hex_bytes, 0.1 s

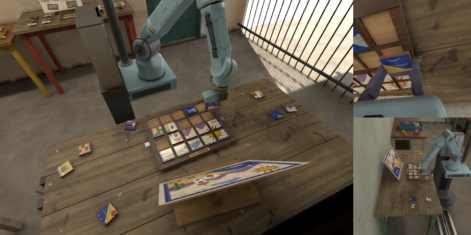R 165 588 598, 0 100 -1, 92 0 38, 51. Base. Camera 656, -3 75 66, 100 4 0

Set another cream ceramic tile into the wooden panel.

7EA6F38268008008005AD800800800
